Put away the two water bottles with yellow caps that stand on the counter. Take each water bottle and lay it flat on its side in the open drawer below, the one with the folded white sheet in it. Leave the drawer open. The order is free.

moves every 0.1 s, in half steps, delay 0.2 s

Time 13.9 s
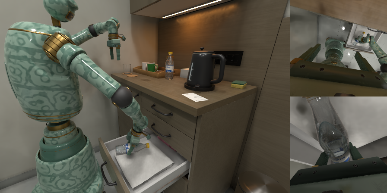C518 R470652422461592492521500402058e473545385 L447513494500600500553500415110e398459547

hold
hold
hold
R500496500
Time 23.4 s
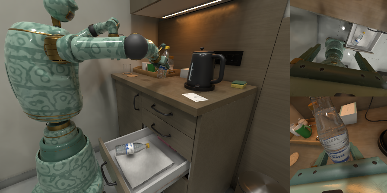C518 R533528486549552570578509439062e489495380 L447513494500600500553500415110e398460547

R446504399483512524500
R446504399485512525500
R446504397485512523500
R446508397485512523500
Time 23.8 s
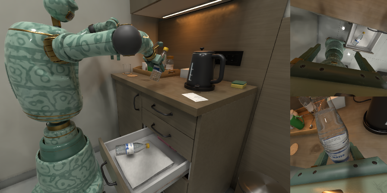C518 R523529467545566560571514431062e484491363 L447513494500600500553500415110e398460547

R446514399485512525500
R445522401485512525500
R446532404485512525500
R448542406485512525500
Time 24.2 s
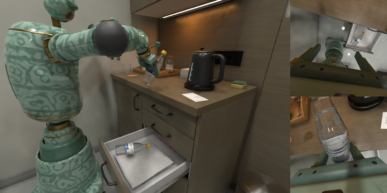C518 R510532442536581547560519422062e475491348 L447513494500600500553500415110e398460547

R449552410483512522500
R451562417483512524500
R455574425485512525500
R457582432485512525500
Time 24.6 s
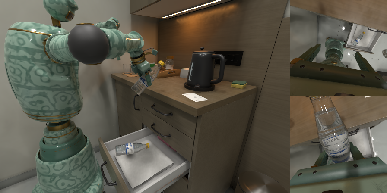C518 R501540424526590536551519416062e464495336 L447513494500600500553500415110e398460547

R461588441485514525500
R466590451485514523500
R470594458485512523500
R474598466485512523500
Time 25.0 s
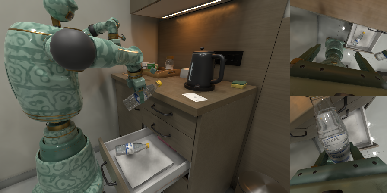C518 R491561408509597522537517409062e457498331 L447513494500600500553500415110e398460547

R477598473485512523500
R478598475485512523500
R477598477485512523500e545514540
R477598477487512523500e547516547
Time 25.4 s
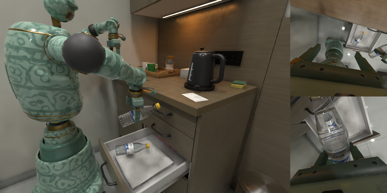C518 R485584401493599510526512404062e461500334 L447513494500600500553500415110e398459547

R481598478488512521500
R483600481486512521500
R489600487487510517500
R496600493492508514500
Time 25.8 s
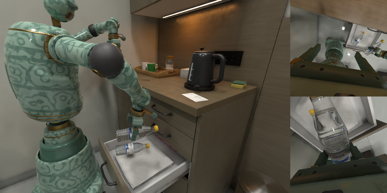C518 R480608396476597501515505401062e471504344 L447513494500600500553500415110e398459547

R504600499495504509500
R513596506498502501500
R518588509
R520576510
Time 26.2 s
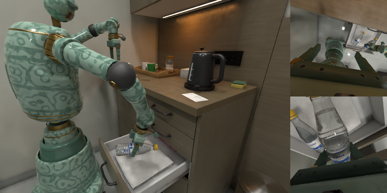C518 R480631395466594497510500401062e479517359 L447513494500600500553500415110e398459547

R518558509
R514540508
R509518505
R504502501500500500500
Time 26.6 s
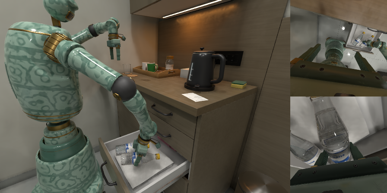C518 R484647397466594497510500400062e478532370 L448513494500600500553500415110e398459547

hold
hold
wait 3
R502496499
hold
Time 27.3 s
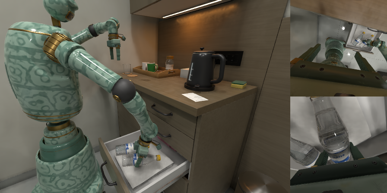C518 R484649397466594497510500400062e477535373 L447513494500600500553500415110e398459547

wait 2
R500498500
R500502500
R500506500
R500508500
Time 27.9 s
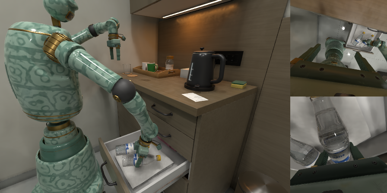C518 R485649397466594497510500400062e477535373 L447513494500600500553500415110e398459547

R499508502
R499508502
R500496500
hold
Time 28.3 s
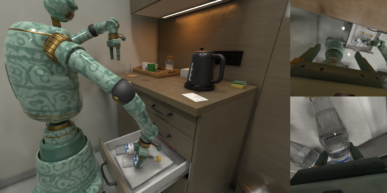C518 R485651397466594497510500400062e476536374 L447513494500600500553500415110e398459547

hold
hold
hold
hold
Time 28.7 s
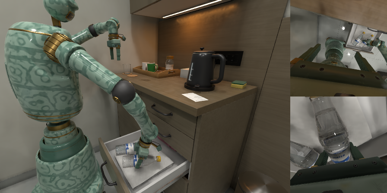C518 R485651397466594497510500401062e477536374 L448513494500600500553500415110e398460547

R500498500500500500523
hold
hold
hold
hold
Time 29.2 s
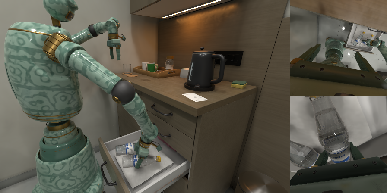C518 R485651397466594497510500401062e476536374 L447513494500600500553500415110e398459547

hold
hold
hold
R500488500
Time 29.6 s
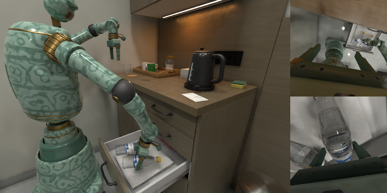C518 R485651397466594497510500400085e477536374 L447513494500600500553500415110e398459547

R500462500
R498436499
R494416498
R489408495
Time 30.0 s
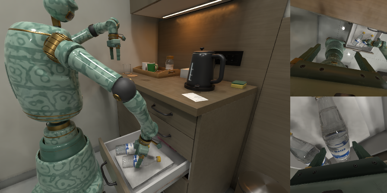C518 R485645397467594497510500400085e478533372 L447513494500600500553500415110e398459547

R484404491
R479406488
R472412482
R470424481
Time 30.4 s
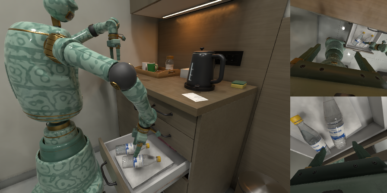C518 R483628396467594497510500400085e479518360 L447513494500600500553500415110e398459547

R471436484
R479454488
R489478495
hold
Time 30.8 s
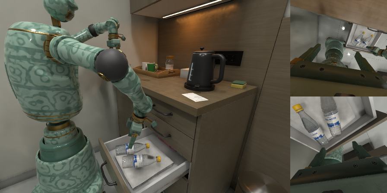C518 R477610392467594497509500400085e474508348 L447513494500600500553500415110e398459547

hold
hold
hold
hold
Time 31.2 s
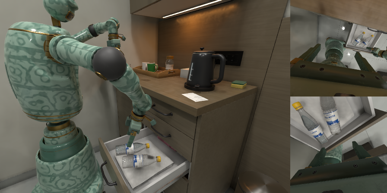C518 R476609392467594497509500400085e473507346 L447513494500600500553500415110e398459547

hold
R498500499
hold
hold
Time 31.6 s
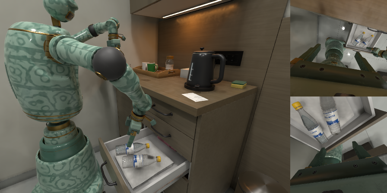C518 R476609392466594497509500400085e473507346 L447513494500600500553500415110e398459547

hold
hold
hold
hold
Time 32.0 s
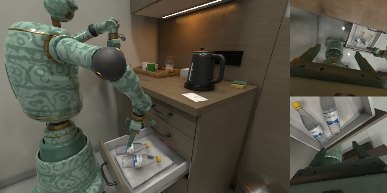C518 R476609392466594497509500400085e473507346 L447513494500600500553500415110e398459547

done
